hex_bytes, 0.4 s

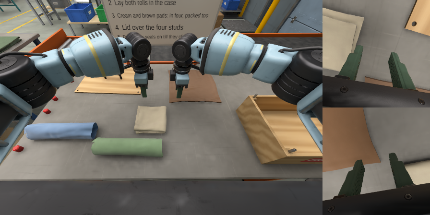R 82 396 393, 1 100 -1, 0 -1 -100, 42. L -78 392 395, 0 100 1, -1 -1 100, 44. Base. Head 0 53. Camera 479, 0 80 60, 100 0 0

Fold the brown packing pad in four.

8008008008008008009D180080080080080080098F81E721806800800
